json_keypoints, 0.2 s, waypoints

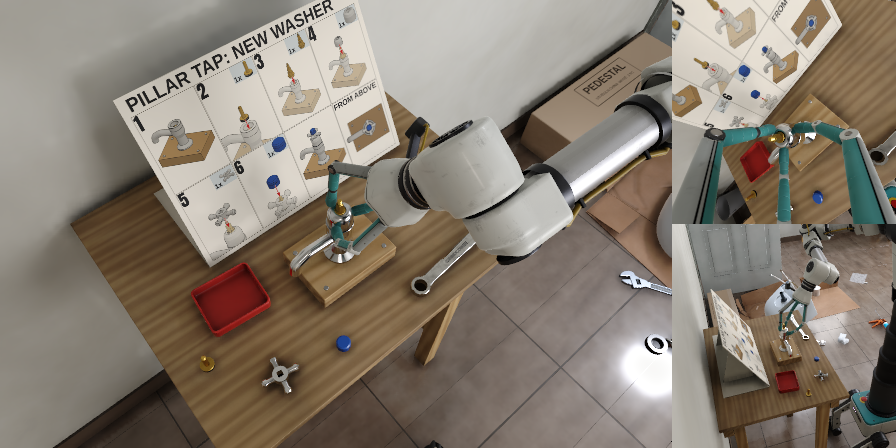R 521 -85 977, 53 13 -84, -81 -19 -55, 33, tips 0 -21 198, 21 12 199, -21 12 199. Base. Camera 177 175 1633, 43 -31 -85, -59 -81 0
{"arm": {"points": [456.6, -100.6, 1076.8, 542.3, -80.3, 991.1, 499.3, -90.3, 962.1], "thumb": [0.0, -21.0, 198.4], "index": [20.5, 11.5, 198.9], "middle": [-20.7, 11.9, 199.3]}, "base": [0.0, 0.0, 0.000]}

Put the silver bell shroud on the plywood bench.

{"arm": {"points": [456.7, -100.6, 1091.3, 536.4, -81.7, 1001.6, 505.5, -88.9, 980.6], "thumb": [0.0, -9.2, 194.8], "index": [3.6, 1.6, 193.2], "middle": [-2.1, 1.7, 192.8]}, "base": [-0.1, 0.0, 0.000]}
